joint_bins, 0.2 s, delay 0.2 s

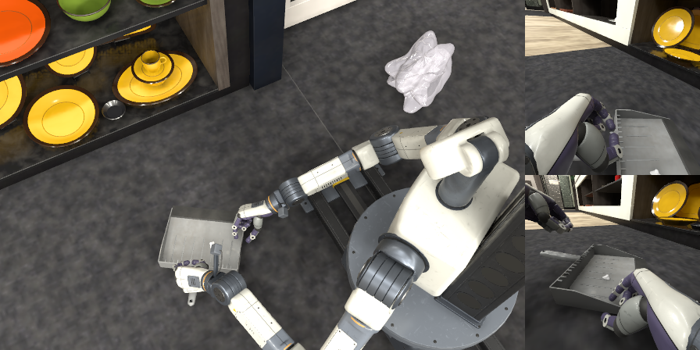R joints 38 8 -77 67 34 -16 52, 514 176 22, -11 62 -78, 91 38 17, 12, tips 15 28 124, 15 66 125, 7 43 75, -10 40 66, -22 39 59. L joints -3 39 -4 104 19 -46 79, 562 363 120, 47 -45 -76, -69 -72 0, 1, tips 17 -32 107, 19 -51 108, 7 -43 72, -10 -41 64, -22 -39 58. Torso joints 10. Base. Camera 44 714 1731, 28 -39 -88, -80 -60 1

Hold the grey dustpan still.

128 128 128 128 128 128 128 4 128 130 128 128 125 128 128 128 128 128 128 128 128 128 128 128 128 128 128 128 128 128 1 128 128 128 128 128 128 128 128 128 128 128 128 128 128 128 128 128 128 128
